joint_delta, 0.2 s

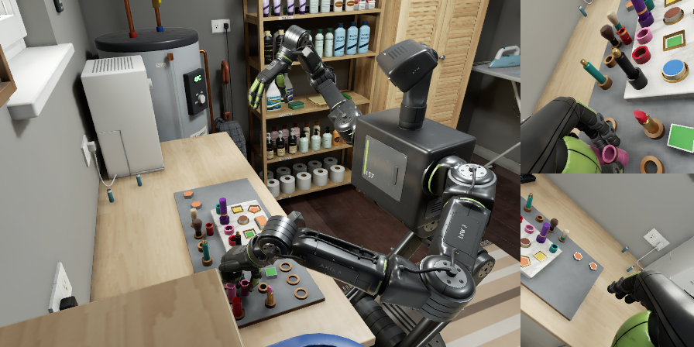R joints 52 109 3 120 115 -96 29, 289 -381 294, 0 -1 -100, 100 0 0, 96, tips 15 -12 123, 21 106 124, 4 106 125, -13 107 122, -28 104 102. L joints 83 35 -73 82 90 -65 -15, 594 96 45, 0 0 -100, -52 86 0, 15, tips 15 -29 125, 24 -59 126, 6 -59 126, -10 -40 66, -21 -39 59. Torso joints 342. Camera 786 659 674, -34 -80 -49, -91 41 -3

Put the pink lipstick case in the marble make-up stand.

R501500499500500499500500 L502501501501501498500485t501490497i499507498m500502498r500500499l500500499
